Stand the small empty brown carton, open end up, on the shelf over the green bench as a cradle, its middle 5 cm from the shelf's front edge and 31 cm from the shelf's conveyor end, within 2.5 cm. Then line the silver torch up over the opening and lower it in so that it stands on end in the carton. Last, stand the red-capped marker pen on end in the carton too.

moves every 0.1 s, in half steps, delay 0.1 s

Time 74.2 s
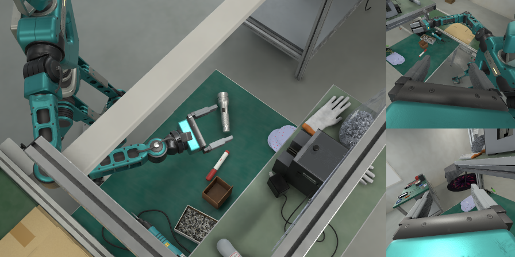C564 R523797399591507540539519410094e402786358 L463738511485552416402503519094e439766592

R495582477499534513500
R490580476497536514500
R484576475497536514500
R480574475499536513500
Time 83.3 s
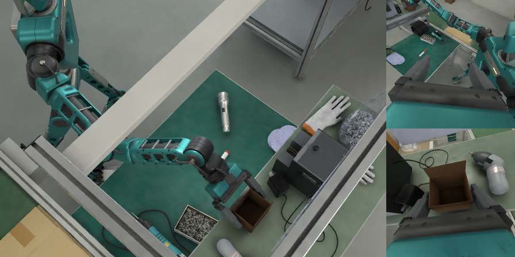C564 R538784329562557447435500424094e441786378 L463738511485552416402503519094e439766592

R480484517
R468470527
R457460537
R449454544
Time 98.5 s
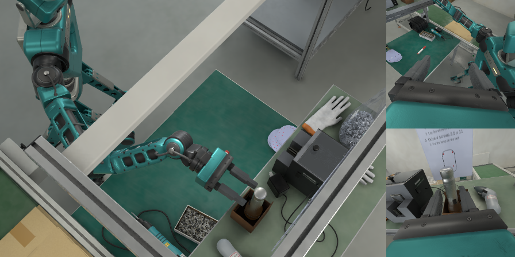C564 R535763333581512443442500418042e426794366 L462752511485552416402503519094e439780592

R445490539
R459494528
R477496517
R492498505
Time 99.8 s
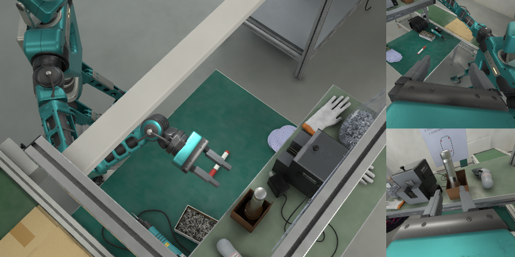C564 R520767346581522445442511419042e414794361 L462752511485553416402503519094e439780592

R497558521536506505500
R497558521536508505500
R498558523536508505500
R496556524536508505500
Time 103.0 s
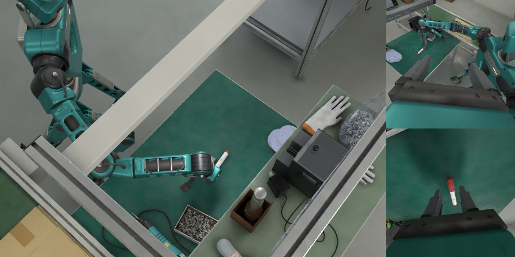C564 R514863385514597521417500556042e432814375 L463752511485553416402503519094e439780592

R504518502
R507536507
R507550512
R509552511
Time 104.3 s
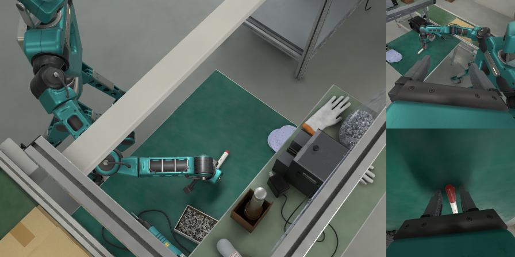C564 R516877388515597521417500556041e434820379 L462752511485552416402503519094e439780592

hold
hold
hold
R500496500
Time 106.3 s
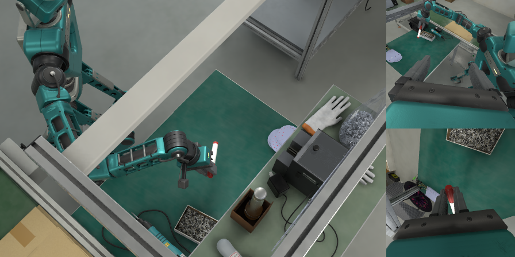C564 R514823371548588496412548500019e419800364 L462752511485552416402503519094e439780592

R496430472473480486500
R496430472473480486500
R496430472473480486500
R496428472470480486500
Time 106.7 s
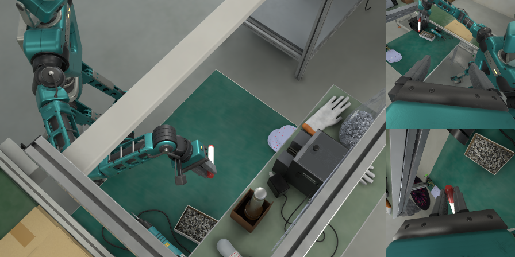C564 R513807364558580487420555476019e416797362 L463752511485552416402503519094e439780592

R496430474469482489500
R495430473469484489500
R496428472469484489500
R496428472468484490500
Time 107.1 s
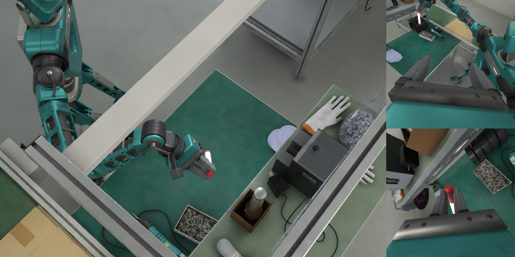C564 R512793359567571480429554455019e414794361 L462752511485552416402503519094e439780592

R495430473468484490500
R495428473468484490500
R495426473468486490500
R496428474466488491500
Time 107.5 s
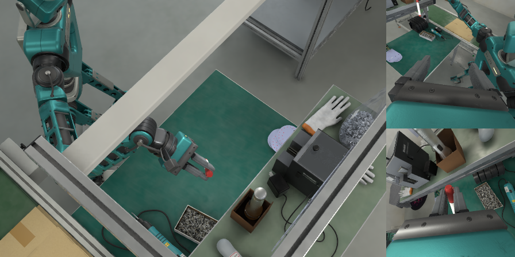C564 R511775352576558471441543432019e414792361 L462752511485552416402503519094e439780592

R495428473464488492500
R494428471464490492500
R495428473464490492500
R496428474464492492500
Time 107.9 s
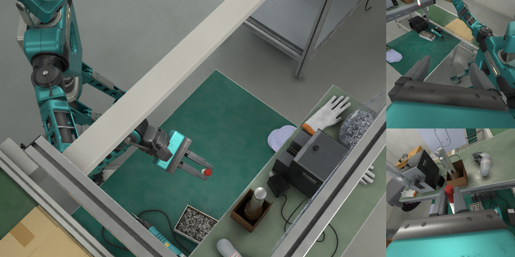C564 R509759346583544465451526417019e415790362 L462752511485552416402503519094e439780592

R496432474467492492500
R495438477470494493500
R496452482476496496500
R498468489485498498500
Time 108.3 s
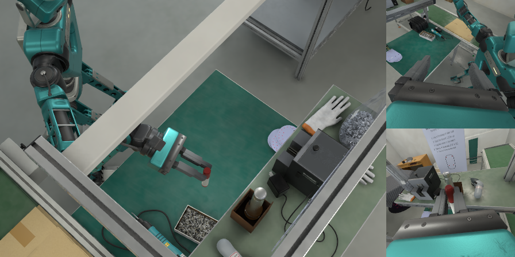C564 R508744340587530461457506410019e418787363 L462752511485553416402503519094e439780592

R499486494492500498500
hold
hold
hold
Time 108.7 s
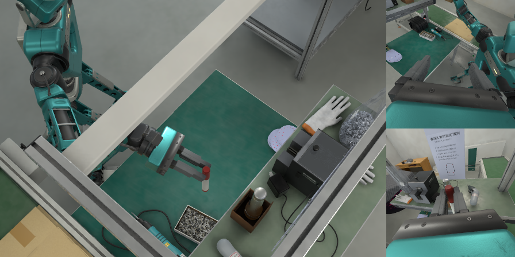C564 R508739338588526459458500409019e419786363 L462752511485552416402503519094e439780592

R519500493
R540498482
R561498473
R571500467502500499500e544472529
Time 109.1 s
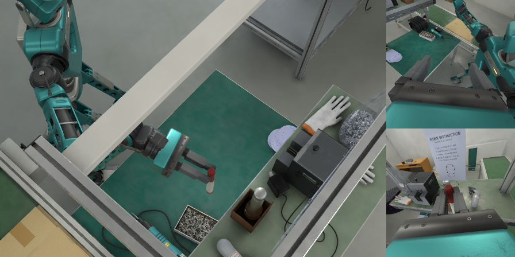C564 R511739337588526459458500409019e422785365 L462752511485553416402503519094e439780592

R568500469e530462526
R555498475e511452517
R540498482e497450511
R527502483e493458507
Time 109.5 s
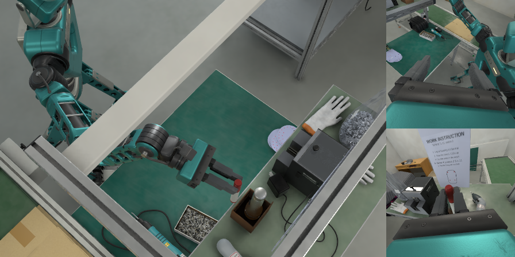C564 R526739331588526460458501409019e430777371 L463752511485553416402503519094e439780592

R518512487e494478501
R510524494
R501540497
R496548498
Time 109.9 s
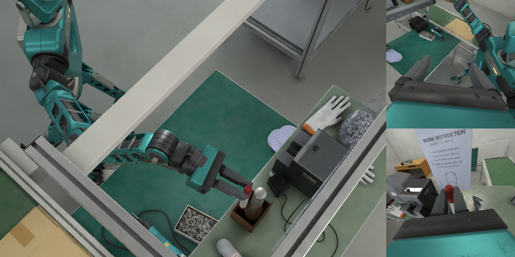C564 R531742327588526459458501409019e428772371 L462752511485552416402503519094e439780592

R493554497
R497556499
R500554500
R500552500
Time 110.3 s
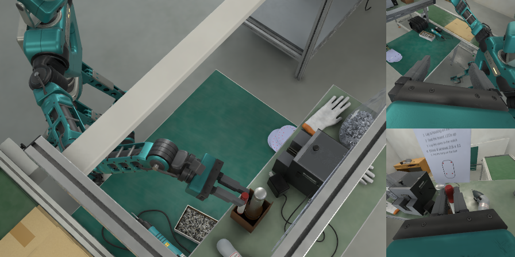C564 R531752327588526459458501409019e423779366 L462752511485552416402503519094e439780592

R498540501
R500526500
hold
R500504500
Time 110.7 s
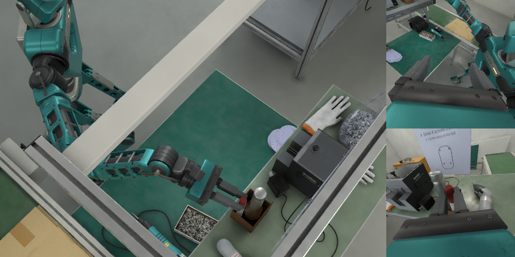C564 R531762327588526460458501409019e419783364 L462752511485553416402503519094e439780592

hold
hold
R500500500500500500511
hold
hold
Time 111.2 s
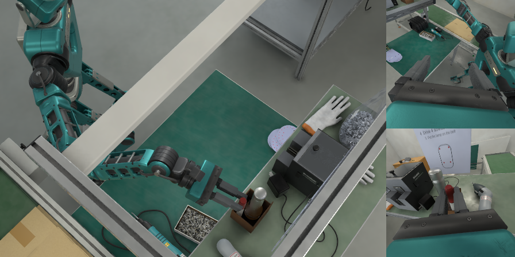C564 R531763327588526460458501409019e419783363 L462752511485552416402503519094e439780592

hold
R498500501
R484498508
R466494514500500500540
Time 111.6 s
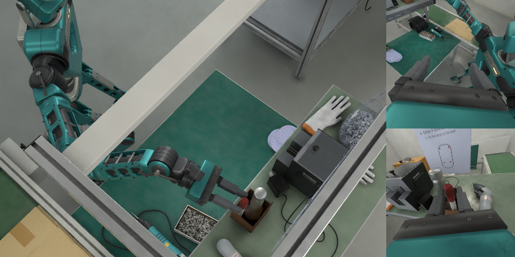C564 R530763328588526460458501409030e419784363 L463752511485552416402503519094e439780592

R455492519500500500540
R447492524500500500540
R433490533500500500540
R424488536500500500538
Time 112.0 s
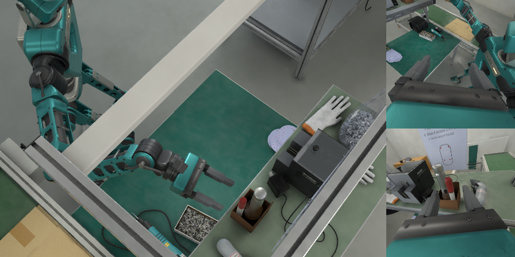C564 R519761333588526459458501409061e410786360 L463752511485552416402503519094e439780592

R422488534
R432490531
R449492525
R466496517
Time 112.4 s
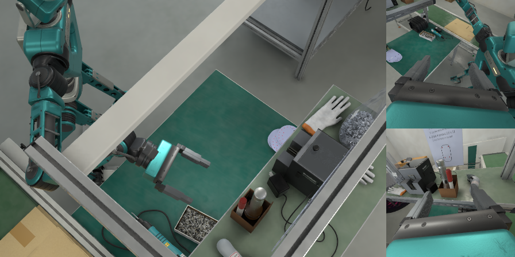C564 R505759339588525459458501409093e397789357 L462752511485552416402503519094e439780592

R484498508
hold
hold
hold
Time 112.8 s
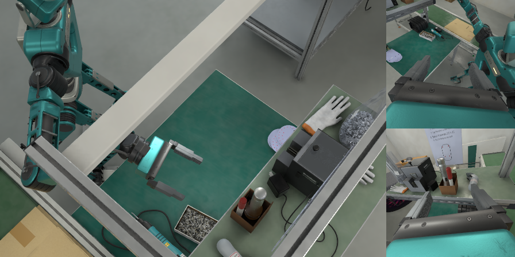C564 R500758341588526459458501409094e394790357 L462752511485552416402503519094e439780592

hold
hold
hold
hold
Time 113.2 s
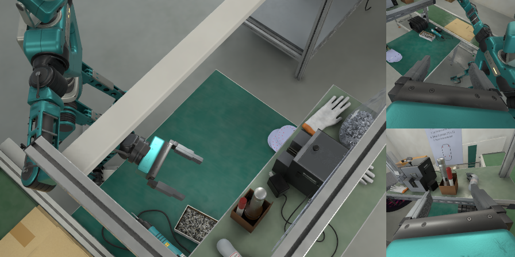C564 R500758341588526459458501409094e394789357 L462752511485552416402503519094e439780592

hold
hold
hold
hold
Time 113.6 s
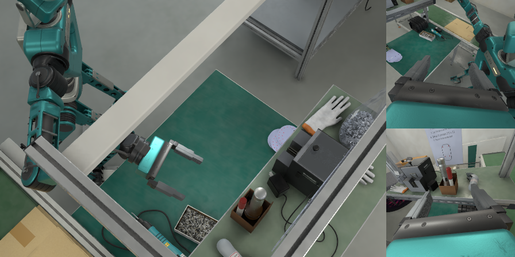C564 R500758341588526459458501409094e394789357 L462752511485552416402503519094e439780592

done
